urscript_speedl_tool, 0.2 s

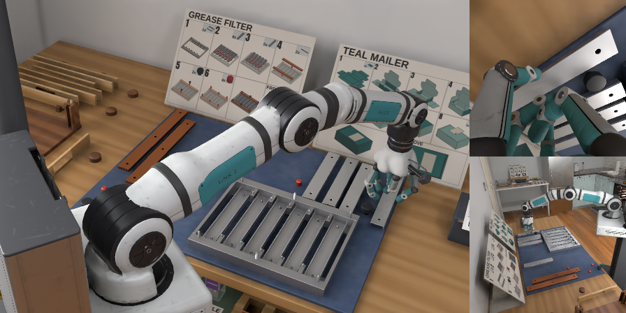R 427 990 1207, 0 100 0, -90 0 43, 43, tips 0 -28 146, -20 7 92, 18 25 146, -18 24 147, 14 4 120. Base. Camera 1833, 2 59 81, 100 -4 0

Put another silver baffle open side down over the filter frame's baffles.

speedl(in_tool([-0.005, 0.001, 0.050, 0.00, 0.00, 0.00]), a=5)
rq_move(186)
set_thumb([0.000, 0.000, 0.000])
set_index([0.000, 0.000, 0.000])
set_middle([0.000, 0.000, 0.000])
set_ring([0.000, 0.000, 0.000])
set_little([0.000, 0.000, 0.000])
set_base([0.000, 0.000, 0.00])
